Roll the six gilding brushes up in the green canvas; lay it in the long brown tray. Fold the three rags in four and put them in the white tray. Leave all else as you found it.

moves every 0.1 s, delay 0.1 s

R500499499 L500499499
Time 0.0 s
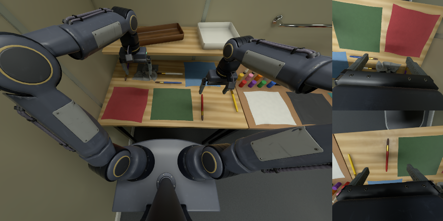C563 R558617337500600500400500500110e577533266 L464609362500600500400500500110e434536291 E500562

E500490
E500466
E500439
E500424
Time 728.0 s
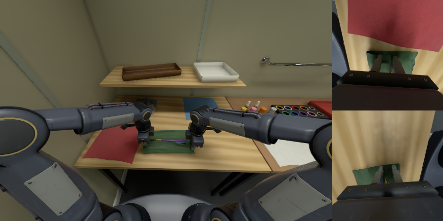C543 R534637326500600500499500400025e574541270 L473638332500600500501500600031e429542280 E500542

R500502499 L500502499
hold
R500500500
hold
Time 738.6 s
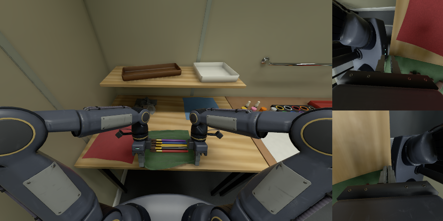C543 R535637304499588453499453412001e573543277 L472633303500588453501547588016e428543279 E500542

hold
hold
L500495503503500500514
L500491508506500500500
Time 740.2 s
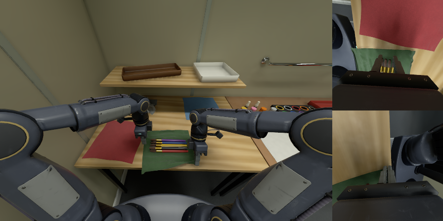C543 R535637304499588453499453412001e573543277 L472629332500600494501506600030e428542277 E500542

L501506511
L501507509
L501508507
L502508506
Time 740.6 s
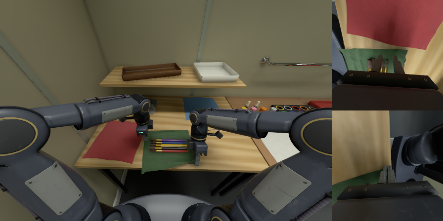C543 R535637304499588453499453412001e573543277 L473632338500600500501500600030e429543281 E500542

L502506504
L501505501
L501504500e504500501
hold
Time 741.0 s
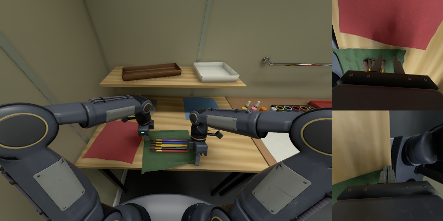C543 R535637304499588453499453412001e573543277 L473635340500600500501500600030e430544283 E500542

hold
hold
L500501499
L501503499
L502504499
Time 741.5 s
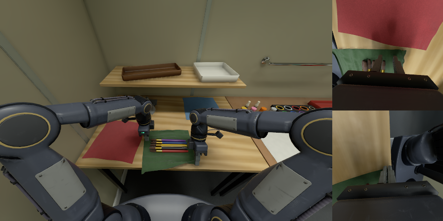C543 R535637304499588453499453412001e573543277 L474635340500600500501500600030e431543283 E500542

L502505499
L502505500
L502505500
L502503500
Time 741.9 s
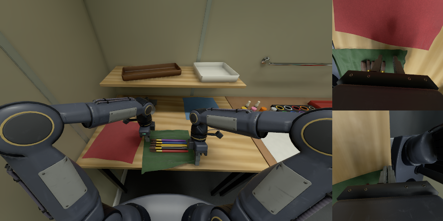C543 R535637304499588453499453412001e573543277 L474638340500600500501500600030e432544285 E500542

L502501501
L502500503
L502500504
L501499504
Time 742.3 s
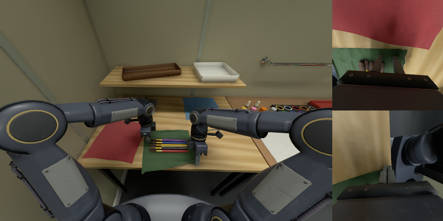C543 R535637304499588453499453412001e573543277 L475639341500600500501500600030e433544286 E500542

L501499504
L501499505
L502500505
L502500505
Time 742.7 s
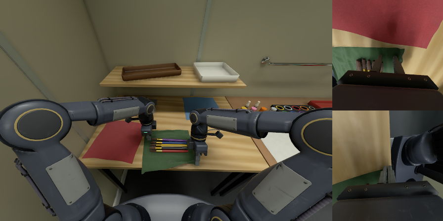C543 R535637304499588453499453412001e573543277 L476638343500600500501500600030e433545288 E500542

L502499504
L501499503
L501499503
hold
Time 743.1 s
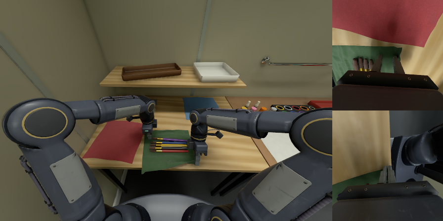C543 R535637304499588453499453412001e573543277 L477638345500600500501500600030e434546289 E500542

L500500501
hold
hold
L500499499
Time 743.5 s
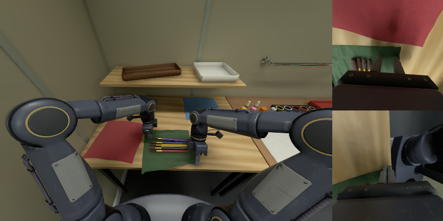C543 R535637304499588453499453412001e573543277 L477638346500600500501500600030e434546290 E500542

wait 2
L499499499
L498499498
L496499496
L496499495
L497499493
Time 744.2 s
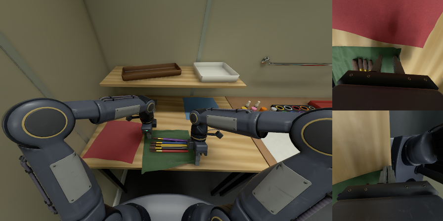C543 R535637304499588453499453412001e573543277 L476638345500600500501500600030e434546289 E500542

L498499492
L499499492
L500499493
L503500495
